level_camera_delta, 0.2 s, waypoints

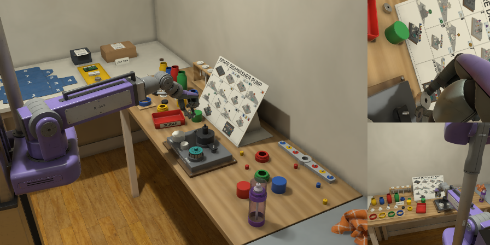R -6 878 1590, 27 94 -21, 59 1 81, 3, tips 16 30 122, 16 65 123, 7 32 70, -8 29 64, -17 31 56. Base. Camera 1856, -2 50 87, 100 5 0

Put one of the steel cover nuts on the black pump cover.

R514520486500478500497t501513496i502486497m500500500r500500498l501500502 B500500500
